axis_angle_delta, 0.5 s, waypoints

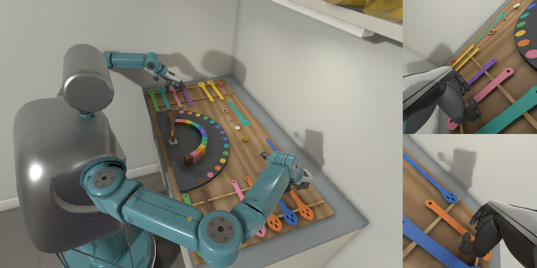R 669 -447 38, 0 0 -100, 97 -26 0, 13, tips 17 27 107, 17 67 108, 6 43 74. L 627 341 38, 0 0 -100, -97 25 0, 13, tips 17 -27 106, 17 -66 107, 6 -44 74. Base. Camera 139 -651 719, 41 62 -67, 83 -55 1

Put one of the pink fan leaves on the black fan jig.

right thumb: 0.0 0.0 0.0; index: 0.0 0.0 0.0; middle: 0.0 0.0 0.0
left position: 0.1 0.0 -2.7; rotation: 0.00 0.12 0.99 0.2; gripper: 1.3; thumb: 0.0 0.0 0.0; index: 0.0 0.0 0.0; middle: 0.0 -0.1 0.0
base: 0.0 0.0 0.0
